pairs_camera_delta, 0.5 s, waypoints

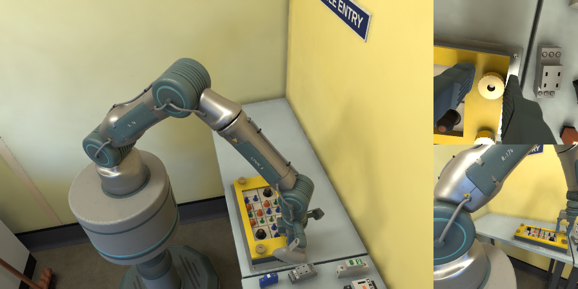R 223 304 992, 11 74 67, 0 67 -74, 39. Base. Camera 973, -11 -74 -67

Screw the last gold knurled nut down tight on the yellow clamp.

position x=+16 y=-7 z=+5 rotation rx=-6.7 ry=-46.2 rz=-41.5 | base forward=+0 left=+0 turn_left=+0.0
